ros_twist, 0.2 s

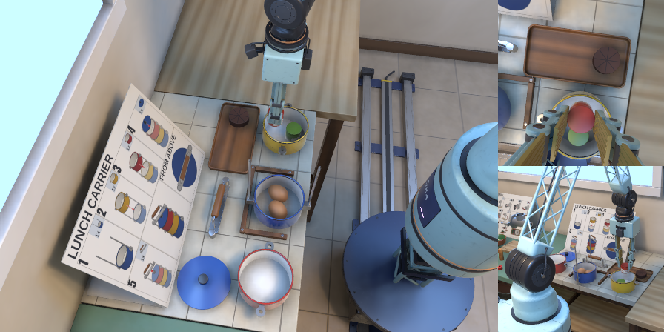R 564 -129 967, 2 0 -100, -1 -100 0, 40. Camera 542 559 1836, 7 -50 -86, -99 -15 1

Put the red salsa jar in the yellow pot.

twist: {linear: {x: -0.024, y: -0.004, z: -0.003}, angular: {x: 0.00, y: 0.00, z: 0.00}}
gripper: {position: 0.032}
